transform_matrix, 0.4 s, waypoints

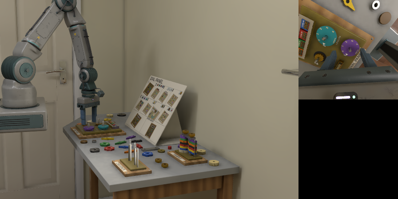R 370 72 70, 0 0 -100, -77 -63 0, 63. Base. Camera 123 -1797 513, 28 94 -18, 96 -28 1
matrix: 0.634 -0.773 0.002 0.370 -0.773 -0.634 0.003 0.072 -0.001 -0.003 -1.000 0.070; gripper: 0.063
base: 0.000 0.000 0.000

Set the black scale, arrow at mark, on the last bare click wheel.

matrix: 0.878 -0.478 -0.001 0.398 -0.478 -0.878 -0.002 0.169 0.000 0.002 -1.000 0.098; gripper: 0.067
